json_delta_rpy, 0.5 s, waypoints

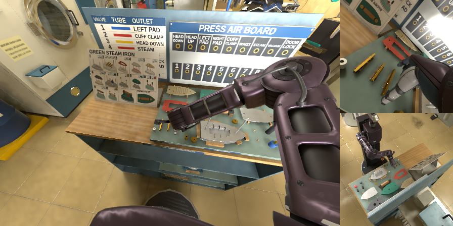R 446 66 50, 0 0 -100, 100 9 0, 60, tips 13 -11 103, 13 88 104, 5 37 63, -8 34 56, -18 32 51. Base. Head 14 50. Camera 126 18 517, 63 16 -76, 25 -97 0

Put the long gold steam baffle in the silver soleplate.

{"arm": {"position": {"x": -1.8, "y": -0.2, "z": -17.2}, "rotation": {"roll": 0.0, "pitch": -0.1, "yaw": 0.0}, "grip": 0.74, "thumb": {"thumb_x": -0.2, "thumb_y": 0.3, "thumb_z": 0.1}, "index": {"index_x": 0.4, "index_y": 1.3, "index_z": -0.1}, "middle": {"middle_x": 0.0, "middle_y": 0.0, "middle_z": -0.1}, "ring": {"ring_x": 0.0, "ring_y": 0.5, "ring_z": -0.4}, "little": {"little_x": 1.0, "little_y": -0.2, "little_z": 0.6}}, "base": {"forward": -0.2, "left": -0.2, "turn_left": 0.0}, "head": {"pan": 0.2, "tilt": 0.0}}
